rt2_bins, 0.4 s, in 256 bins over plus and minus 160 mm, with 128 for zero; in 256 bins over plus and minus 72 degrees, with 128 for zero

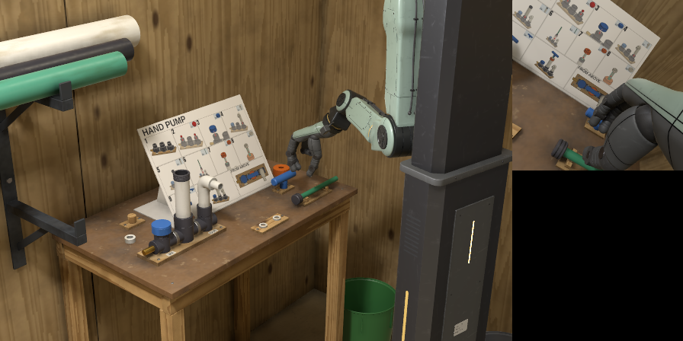R 480 -46 891, 5 9 -99, 97 22 7, 33, tips 19 30 149, 30 82 150, 8 82 150, -13 49 80. Base. Camera -1163 1301 1801, 75 -53 -40, -58 -81 0

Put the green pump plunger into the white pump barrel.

0 126 107 105 123 125 130 183 128 128 128 128 128 128 128 128 128 128 128 128 128 128 128
